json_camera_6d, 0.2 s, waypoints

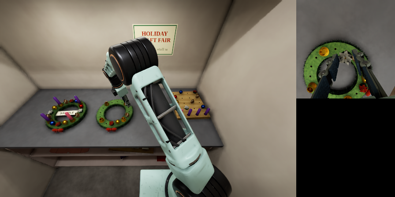R -153 29 787, 14 61 78, 61 57 -55, 37. Base. Camera 726, 0 -70 -72
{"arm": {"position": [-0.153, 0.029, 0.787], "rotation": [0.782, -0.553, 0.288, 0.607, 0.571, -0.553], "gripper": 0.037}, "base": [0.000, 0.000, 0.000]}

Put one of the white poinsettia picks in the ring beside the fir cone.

{"arm": {"position": [-0.152, 0.042, 0.804], "rotation": [0.782, -0.553, 0.288, 0.608, 0.570, -0.553], "gripper": 0.030}, "base": [0.000, 0.000, 0.000]}
